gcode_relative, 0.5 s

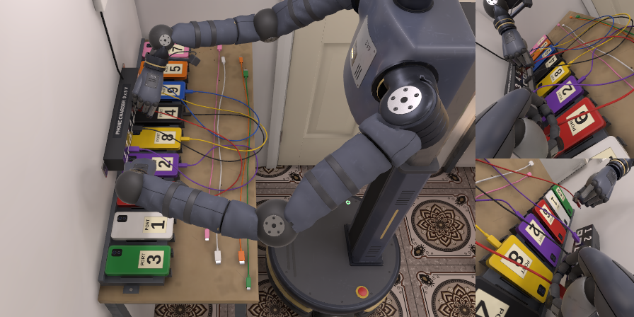R 654 -105 111, 33 -2 -94, 6 100 0, 0, tips 19 41 106, 20 52 107, 6 46 63, -10 43 56, -22 42 51. L 620 164 123, 11 -5 -99, -1 100 -5, 0, tips 19 -41 106, 19 -53 107, 7 -45 63, -10 -43 56, -22 -42 51. Base. Camera 393 793 1144, 0 -58 -82, -100 0 0

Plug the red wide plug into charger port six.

T1 G91 G1 X-9.9 Y0.2 Z0.0
T2 G91 G1 X5.5 Y0.0 Z-4.3 A0.0 B0.3 C0.0 S0.0
M100 (base) 0.3 0.0 0.0
